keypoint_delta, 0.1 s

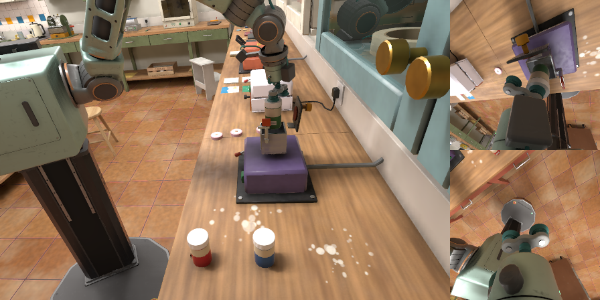R -410 82 397, 3 100 1, -36 2 -93, 40. L 120 284 693, 15 98 16, -66 22 -72, 0. Camera 533, -5 53 84, 100 9 0

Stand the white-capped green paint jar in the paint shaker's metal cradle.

R500500500 L495520496505498505505497505
